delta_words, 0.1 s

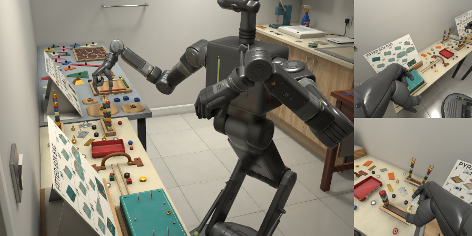R -347 641 1771, 19 92 -35, -92 5 -38, 29, tips 15 17 124, 15 77 125, 6 44 73, -10 40 64, -21 39 59. L 104 451 1041, 0 92 39, 100 -2 6, 29, tips 15 -16 124, 15 -78 125, 6 -44 74, -10 -41 66, -22 -39 59. Base. Camera 826, 0 41 91, 100 -1 0

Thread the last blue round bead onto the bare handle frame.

R right 41 up 25 near 28 tipaway 2 ccw 8 tipleft 3 open 1t500500500i500500500m500500501r500500501l501500501 L right 0 open 1t500500500i500500500m500500500r500500500l500500500 B500500500
